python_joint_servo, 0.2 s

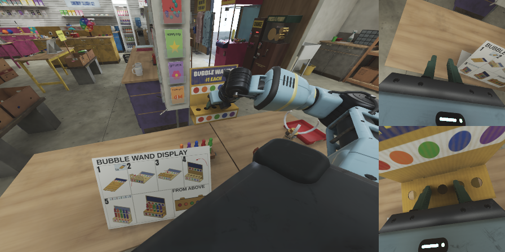R joints 90 79 -68 122 -123 78 62, 492 -429 319, 61 -20 -77, -31 -95 0, 55. L joints 61 73 -25 134 -106 85 37, 429 318 359, 59 -16 -79, -26 -97 1, 27. Torso joints 487. Base. Head -33 41. Camera 124 -46 638, 63 -41 -66, -55 -84 0
right.servo_j([1.577, 1.372, -1.194, 2.126, -2.150, 1.363, 1.080])
right.gripper.move(0.055)
left.servo_j([1.067, 1.273, -0.429, 2.346, -1.848, 1.479, 0.650])
left.gripper.move(0.027)
torso.move(0.487)
base.move(0.000, 0.000, 0.000)
head.move(-0.577, 0.716)

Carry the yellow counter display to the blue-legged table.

right.servo_j([1.516, 1.471, -1.205, 2.092, -2.152, 1.245, 1.033])
right.gripper.move(0.047)
left.servo_j([1.067, 1.272, -0.430, 2.346, -1.849, 1.480, 0.650])
